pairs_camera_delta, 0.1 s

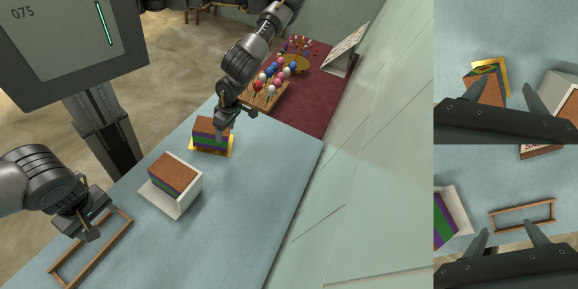R -317 213 565, -5 61 79, -55 64 -53, 75. L 31 -44 777, -6 61 79, -56 64 -53, 75. Base. Camera 741, 5 -61 -79

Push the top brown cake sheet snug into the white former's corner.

R: position x=-44 y=+28 z=-33 rotation rx=-0.1 ry=-0.2 rz=+0.2 | L: position x=+0 y=+0 z=+0 | base forward=+0 left=+0 turn_left=+0.0
